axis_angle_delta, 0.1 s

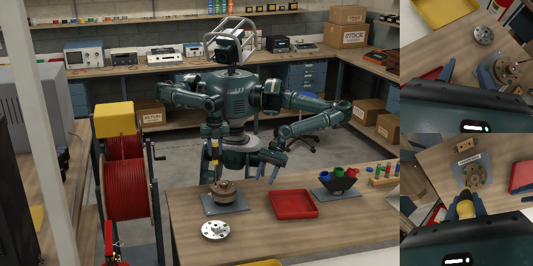R 488 47 255, 0 0 -100, -42 91 0, 29. L 487 250 159, 67 -23 -71, -32 -95 0, 50. Base. Camera 1789 441 962, -86 -30 -42, -32 95 -3

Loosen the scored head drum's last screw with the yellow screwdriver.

right position: 0.0 0.2 0.1; rotation: 0.00 0.00 -1.00 29.5; gripper: 0.0
left position: 0.0 0.0 0.0
base: 0.0 0.0 0.0
